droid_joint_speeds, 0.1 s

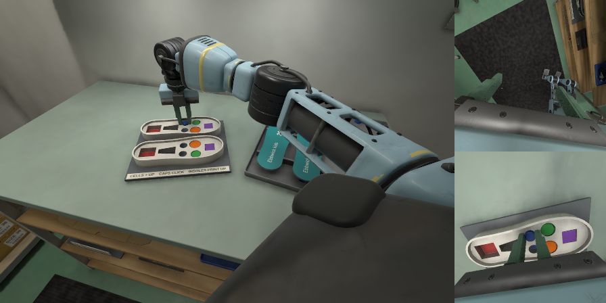R joints 117 23 -80 39 -98 94 50, 689 -308 50, -1 0 -100, -58 -82 0, 20. L joints 38 121 14 99 125 -106 16, 359 480 320, 0 0 -100, 0 -100 0, 110. Torso joints 378. Base. Head -41 44. Camera 186 -55 425, 54 -48 -69, -66 -75 0

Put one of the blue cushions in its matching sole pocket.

[0.00, -0.01, 0.00, -0.02, 0.00, -0.01, -0.01, 0.87, -0.01, 0.00, 0.00, 0.00, 0.00, 0.00, 0.00, 0.00, 0.000, 0.000, 0.000, 0.00, 0.00, 0.00]
